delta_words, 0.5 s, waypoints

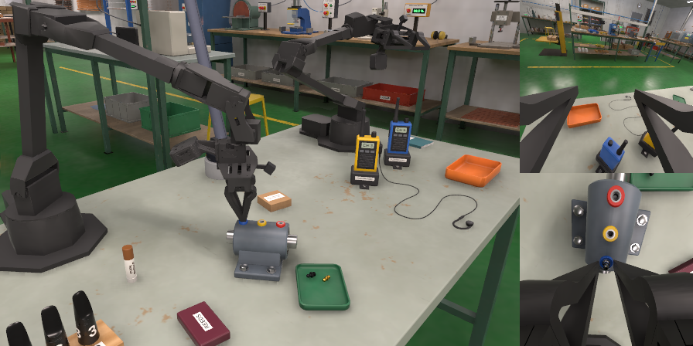R -35 356 657, 0 100 0, 4 0 -100, 17. L 428 129 1176, 43 25 -87, -88 -8 -47, 66. Camera 1250, 0 39 92, 100 0 0

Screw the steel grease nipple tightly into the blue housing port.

R right 0 ccw 52 open 4 L right 0 tipaway 0
